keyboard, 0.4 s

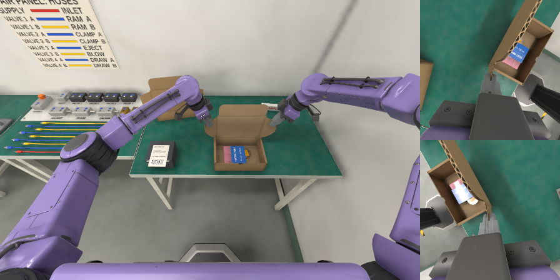R 277 513 496, -36 92 13, 32 -1 95, 2. L -3 513 497, 35 93 12, 31 1 -95, 2. Base. Head 0 52. Camera 698, 0 79 62, 100 0 0

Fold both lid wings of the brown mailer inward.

R> a23 f2 s19 i1 e43 j1 x2 L> d22 f2 s20 i2 q43 l1 x2
